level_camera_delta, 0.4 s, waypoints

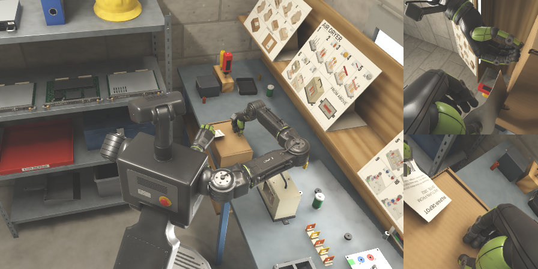R 223 1182 1333, 4 100 -7, -45 8 89, 16, tips 15 31 124, 21 62 125, 4 62 125, -13 63 122, -27 65 109. L 72 1162 1287, 0 45 89, -61 71 -36, 19, tips 13 -30 124, 21 -65 125, 4 -64 125, -13 -64 122, -27 -67 109. Base. Camera 2121, 3 67 74, 100 -4 0

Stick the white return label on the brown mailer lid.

R500504500499502500501t500501500i500503501m500501500r500501500l500500500 L490520495478525492501t502500500i500500500m500500500r500500500l500501500 B500500500
